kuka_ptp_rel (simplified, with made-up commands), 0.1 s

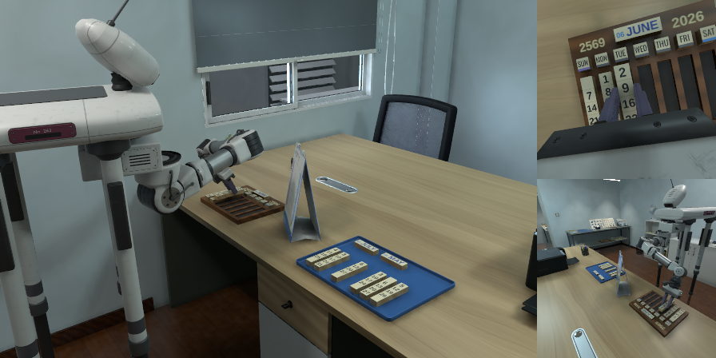R joints -22 101 -108 87 -107 76 98, 604 532 814, 46 12 -88, 25 -97 0, 25. Torso joints 569. Base. Camera 64 -1351 1558, 33 88 -34, 93 -36 -3

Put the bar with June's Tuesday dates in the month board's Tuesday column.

PTP_REL {A1 0.08, A2 -0.05, A3 -0.04, A4 0.07, A5 -0.07, A6 -0.06, A7 0.03}
GRIP(19.0)
